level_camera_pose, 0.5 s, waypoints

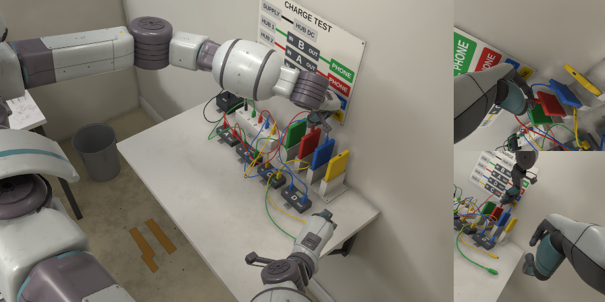R 236 930 574, 35 82 45, 51 -57 64, 10, tips 24 36 133, 26 80 135, 9 54 92. L 261 867 942, -22 93 30, -80 0 -60, 0, tips 24 -50 152, 29 -71 154, 9 -54 93. Base. Camera 1882, 0 73 69, 100 0 0
R559732393535582545551443564010t500500500i500500500m500500500 L565717485478593530420500440000t500500500i500500500m500500500 B500500500

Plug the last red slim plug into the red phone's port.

L565719485478593531419500442000t502491497i500509497m500501499
